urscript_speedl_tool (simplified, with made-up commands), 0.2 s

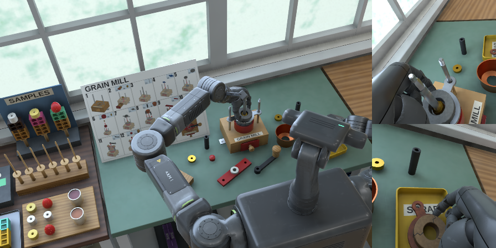R 411 1363 1052, -29 96 3, 13 1 99, 38, tips 14 10 124, 15 81 125, 6 45 63, -10 43 56, -22 42 51. L 124 1251 1084, 25 96 -15, -51 0 -86, 33, tips 15 -14 124, 15 -79 125, 6 -45 62, -10 -42 56, -22 -42 51. Base. Camera 1387, -5 77 64, 100 7 0

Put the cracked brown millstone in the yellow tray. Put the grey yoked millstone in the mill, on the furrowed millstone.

right: speedl(in_tool([0.015, -0.003, -0.049, 0.00, 0.00, 0.00]), a=5)
right: rq_move(129)
right: set_thumb([0.005, -0.023, 0.000])
right: set_index([0.000, 0.028, 0.000])
right: set_middle([0.000, -0.005, 0.030])
right: set_ring([0.001, -0.002, 0.019])
right: set_little([0.003, -0.010, 0.015])
left: speedl(in_tool([-0.016, -0.003, 0.059, 0.00, 0.00, 0.00]), a=5)
left: rq_move(207)
left: set_thumb([0.000, 0.000, 0.000])
left: set_index([0.000, 0.000, 0.000])
left: set_middle([0.000, 0.000, 0.000])
left: set_ring([0.000, 0.000, 0.000])
left: set_little([0.000, 0.000, 0.000])
set_base([0.000, 0.000, 0.00])
